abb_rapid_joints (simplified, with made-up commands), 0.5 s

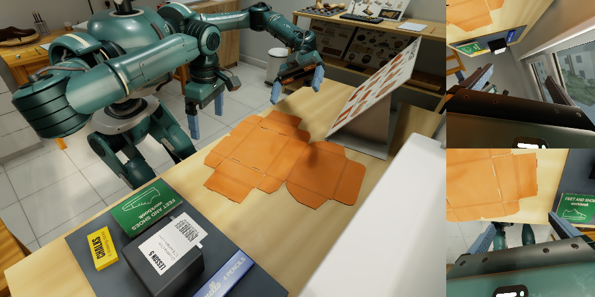R joints 105 44 -87 115 -74 97 -108, 388 -151 974, 0 0 -100, 0 -100 0, 110. L joints 97 35 -98 81 -18 39 -107, 564 -2 1028, 13 -94 -30, 84 -6 54, 110. Torso joints 299. Base. Camera 678 -609 1339, -36 67 -64, 89 46 -1
T_ROB_R: MoveAbsJ [105.4,43.5,-87.4,114.6,-74.2,97.2,-107.7], v10, fine, tool0;
T_ROB_R: g_MoveTo 110.0;
T_ROB_L: MoveAbsJ [97.3,35.5,-98.4,81.3,-18.1,39.0,-106.9], v10, fine, tool0;
T_ROB_L: g_MoveTo 110.0;
Set_torso [299.4];
Set_base [0.0,0.0,0.0];

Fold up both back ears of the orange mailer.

T_ROB_L: MoveAbsJ [100.2,31.0,-100.1,74.4,-45.5,63.0,-126.5], v200, fine, tool0;
Set_base [0.0,-0.1,0.0];
